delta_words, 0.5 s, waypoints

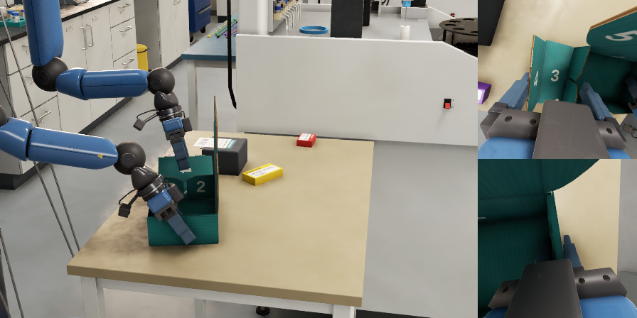R -122 719 1355, 58 81 -13, 6 -20 -98, 24. L -152 659 1654, 26 94 -22, 5 -24 -97, 94. Base. Camera 746, 0 37 93, 100 1 0

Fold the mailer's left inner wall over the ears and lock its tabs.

R right 3 down 15 near 4 cw 1 tipright 1 close 1 L right 3 up 2 away 7 tipaway 1 cw 1 tipleft 1 close 40 B500500500
